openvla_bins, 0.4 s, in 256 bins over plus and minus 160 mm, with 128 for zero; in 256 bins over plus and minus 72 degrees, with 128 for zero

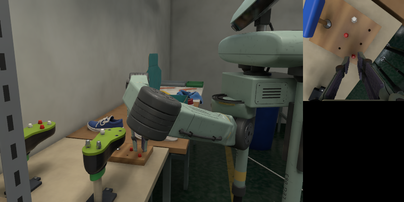R -45 171 897, 0 98 21, 96 -5 26, 21. Camera 420, 0 -98 -21

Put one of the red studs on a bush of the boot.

127 134 129 128 128 128 46
